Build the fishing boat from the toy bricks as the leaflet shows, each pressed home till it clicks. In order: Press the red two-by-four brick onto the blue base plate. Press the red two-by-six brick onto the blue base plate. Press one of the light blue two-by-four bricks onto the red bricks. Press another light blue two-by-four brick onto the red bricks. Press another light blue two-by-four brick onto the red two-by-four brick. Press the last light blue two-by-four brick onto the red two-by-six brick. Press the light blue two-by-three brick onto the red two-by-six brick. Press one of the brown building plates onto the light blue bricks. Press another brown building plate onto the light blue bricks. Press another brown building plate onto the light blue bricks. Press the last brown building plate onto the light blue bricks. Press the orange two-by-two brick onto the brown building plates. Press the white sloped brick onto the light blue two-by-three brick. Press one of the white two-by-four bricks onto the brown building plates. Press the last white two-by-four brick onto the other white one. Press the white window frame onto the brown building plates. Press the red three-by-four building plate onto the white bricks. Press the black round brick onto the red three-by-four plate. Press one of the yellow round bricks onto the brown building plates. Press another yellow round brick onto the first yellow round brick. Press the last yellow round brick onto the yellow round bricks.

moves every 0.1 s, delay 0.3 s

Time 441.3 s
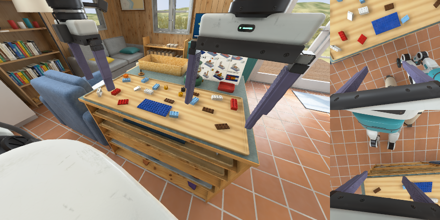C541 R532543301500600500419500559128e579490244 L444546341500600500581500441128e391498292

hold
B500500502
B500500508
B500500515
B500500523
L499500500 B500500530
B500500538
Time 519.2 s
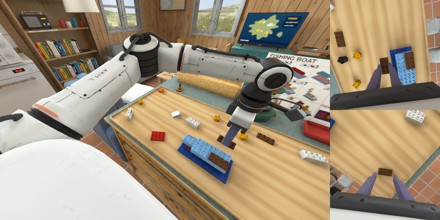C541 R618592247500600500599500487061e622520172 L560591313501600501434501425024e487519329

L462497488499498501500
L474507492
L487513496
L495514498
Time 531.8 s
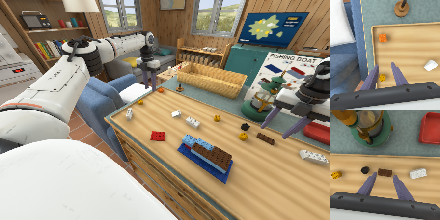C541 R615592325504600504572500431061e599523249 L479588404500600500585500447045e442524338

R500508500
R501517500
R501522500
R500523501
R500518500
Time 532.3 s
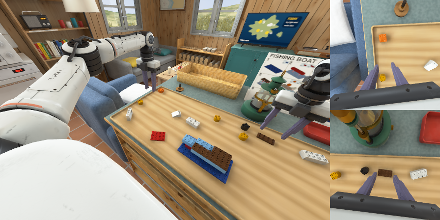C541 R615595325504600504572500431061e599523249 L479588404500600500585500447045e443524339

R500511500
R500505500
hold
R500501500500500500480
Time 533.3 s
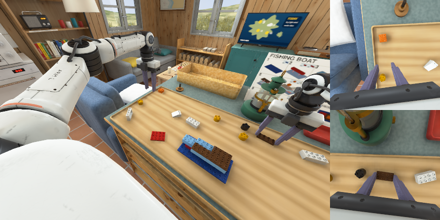C541 R616604325504600504572500431060e600528249 L479588404500600500585500447045e443524339

hold
R499494500
R497486500
R486479498e501482495
R473478495500499501500e503477492
R462481493500498501500
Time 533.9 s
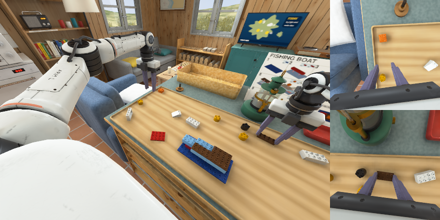C541 R615602325504600504572500431056e600528249 L479588404500600500585500447045e442524338

R455486492
R452490492499498500500
R452491492
R451492492500498501500
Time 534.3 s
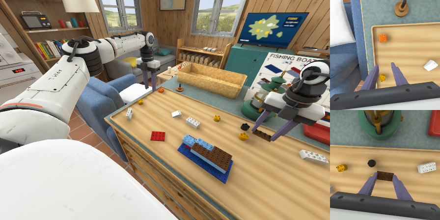C541 R602594323504600504573500432056e601519246 L479588404500600500585500447045e442524339

R451492492500498501500
R452493492499498501500
R452492492499498501500
R451492492500498500500
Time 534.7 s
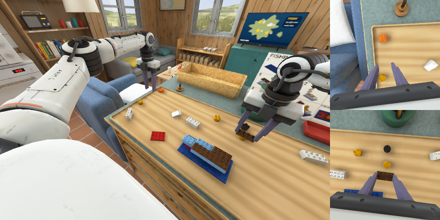C541 R580590319504600504575500434056e599512245 L479588404500600500585500447045e442524339

R451493492500498500500
R453496492500498501500
R457498493500498501500
R466503495
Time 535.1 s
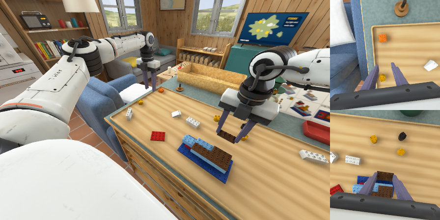C541 R559586315504600504577500436056e593507247 L479588404500600500585500447045e443524339

R477507496
R489509498
R497508500
R500505500
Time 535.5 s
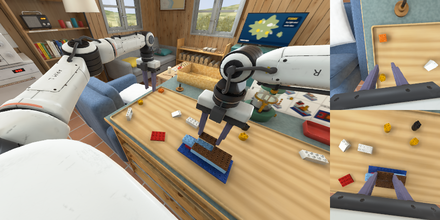C541 R542586313503600504578500438056e586505251 L479588404500600500585500447045e443524339

hold
hold
hold
hold
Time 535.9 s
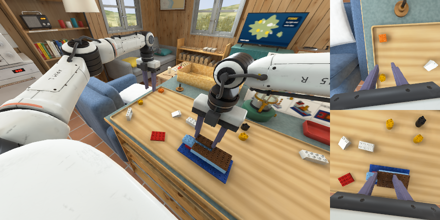C541 R540589312503600504578500438056e585506253 L479588404500600500585500447045e442524338

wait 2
R500502499
R501504498
R501505497
R501505498
R500503499
R500501498
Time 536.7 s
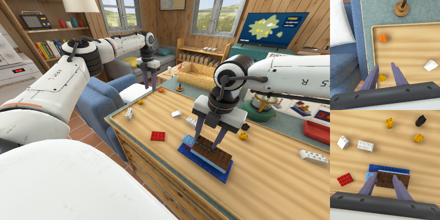C541 R541590312503600504578500438056e585506252 L479588404500600500585500447045e442524338

hold
R500500500500500500510
R500501500500500500508
hold
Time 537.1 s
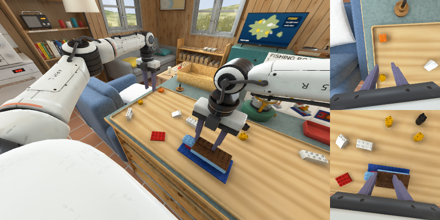C541 R541591311503600504578500438056e586507252 L479588404500600500585500447045e442524338

R500500500
R500499500
R500495500498500501500
R500492500496500503473
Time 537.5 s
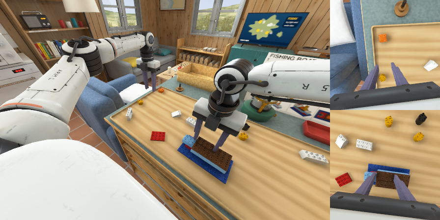C541 R541592311503600504578500438066e586507252 L479588404500600500585500447045e442524339

R500495500497500503500
hold
R500500500
hold
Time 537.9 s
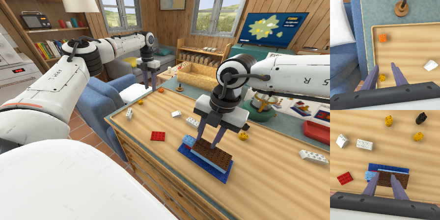C541 R541589311500600501578500438037e586507252 L479588404500600500585500447045e442524339

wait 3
R500502500
R500503500
R500504500
R500505500
R500507500
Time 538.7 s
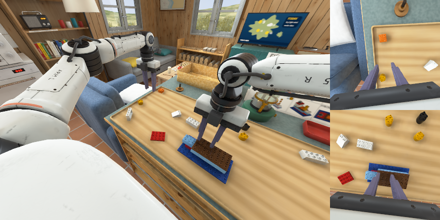C541 R541590311500600500578500438037e586508252 L479588404500600500585500447045e442524339

R500508501
R500512501499500500500
R500515500
R500513500
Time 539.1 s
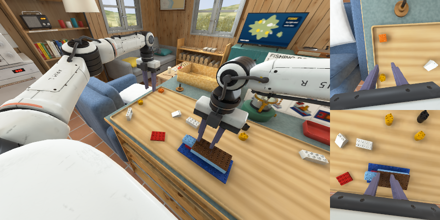C541 R541591311500600501578500438037e587508253 L479588404500600500585500447045e443524339

R500512500
R500507500
R499502500
R499501500
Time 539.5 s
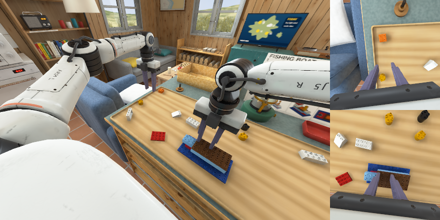C541 R541592311500600500578500438037e586509254 L479588404500600500585500447045e443524339

hold
hold
R500501500
R500500500 L499500501
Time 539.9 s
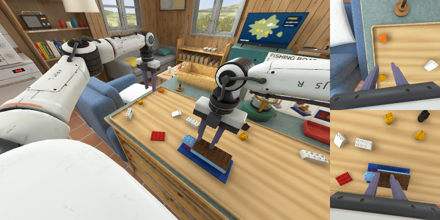C541 R541592311500600500578500438037e586509253 L479588404500600500585500447045e442524339

R503495500e499494498 L495502507502499499500
R508490500500499500540 L490503514504497498500
R523490501500496500500 L482505524508495496500e487501499
R538494501500494500500 L476506532510493495500e484502497
R547499501500492500500 L475506533510493495500
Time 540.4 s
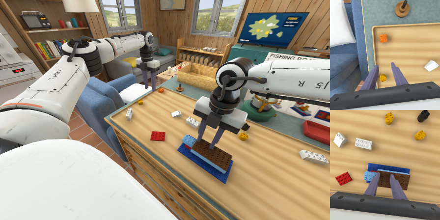C541 R541591311500600499578500438037e586508253 L478588405501600501585500448045e442524338

R550502501500491500500 L477506529509494495500
R552503501500492500500 L483504521507496496500
R552503501500492500500 L490502513505497498500
R552504501500492499500 L496501506
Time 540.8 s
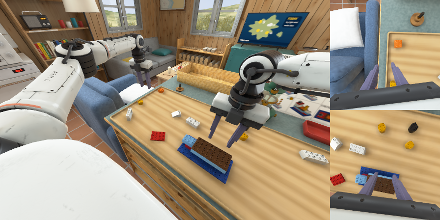C541 R556588311500600500583500445065e594508248 L469591417506599514590501456045e437526338

R552505501500491499500 L499500502
R552504501500491500500
R552504501500492500500 L500500500
R551503501500492499500
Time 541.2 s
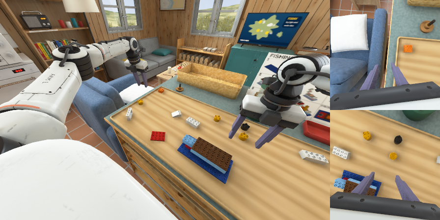C541 R579590312500600500590500456077e603513241 L464592424509597522592500460045e434528338

R550504502500492499500
R547503501501492499500
R541503501501493499500
R529502501500495499500
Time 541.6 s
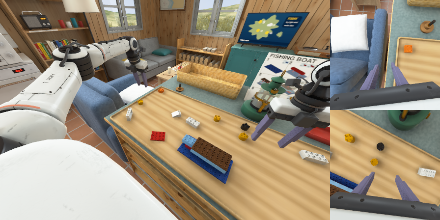C541 R602591313499600499595500468077e608518238 L464592424509597522592500460045e434528338

R517502501500497499500
R508500501
hold
hold
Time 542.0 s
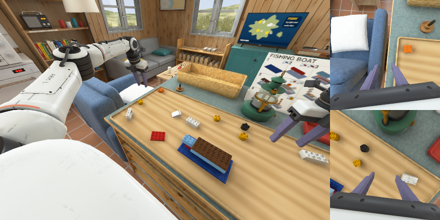C541 R619593313500600500598500478077e608522239 L464592424509597522592500460045e434528338

hold
hold
B500500499
B500500489
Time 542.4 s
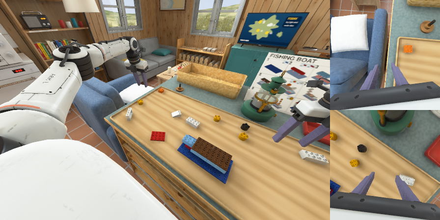C541 R622593313500600500598500479077e608522239 L464592424509597522592500460045e434528338

B500500472
R501500499 L502500500 B500500457
R502501498 L503499500 B500500453
B500500461
